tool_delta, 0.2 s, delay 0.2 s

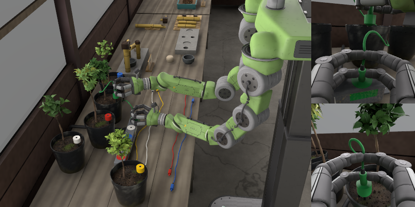R -247 954 1551, -98 -2 -21, -21 3 98, 0, tips 20 -5 133, 18 6 133, -18 11 130, -18 -11 131. L -162 1073 1507, -93 -2 37, 37 -1 93, 0, tips 18 7 130, 18 -4 130, -18 -12 129, -18 10 129. Base. Camera 1969, -2 56 83, 100 4 0

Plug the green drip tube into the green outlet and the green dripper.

R504499501500499500500t499527470i500461454m500461463r500539461 L505500501500500500500t500474476i500536460m500536468r500464467 B500500500
